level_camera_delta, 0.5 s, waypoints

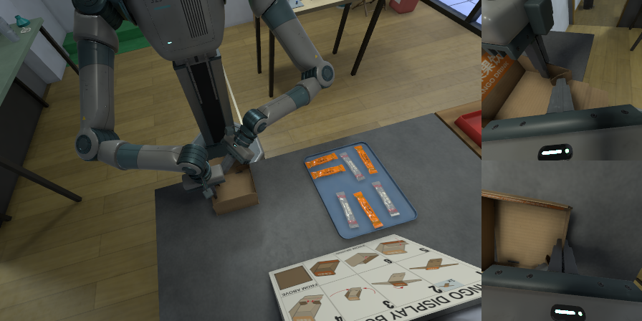R -185 749 313, 0 100 -1, -96 0 -26, 2. L -168 732 381, -61 62 -49, -63 0 78, 0. Base. Camera 763, -9 85 52, 99 11 0

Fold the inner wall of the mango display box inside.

R500505501500501500499 L500491568476524490501 B500500500
